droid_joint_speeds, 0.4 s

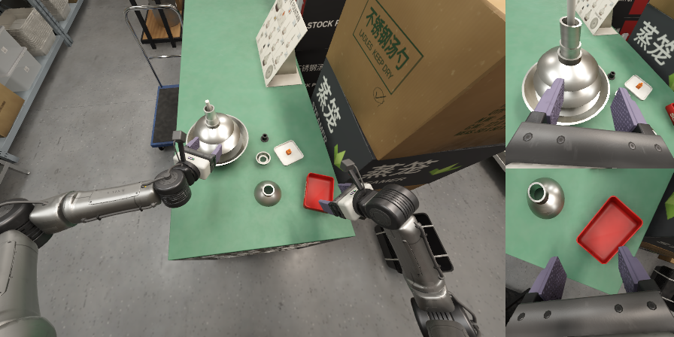R joints 8 37 -13 134 47 -95 1, 404 -231 160, 36 31 -88, 64 -76 0, 74. L joints 54 52 -80 127 -8 -58 -99, 524 162 213, 91 -27 -33, -28 -96 0, 67. Torso joints 468. Base. Camera 221 4 715, 43 3 -90, 6 -100 0

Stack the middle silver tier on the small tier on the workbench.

[0.00, 0.00, 0.00, 0.00, 0.00, 0.00, 0.00, 0.21, 0.18, -0.06, 0.04, -0.49, 0.23, 0.42, -0.09, 0.29, 0.000, 0.000, 0.000, 0.000]
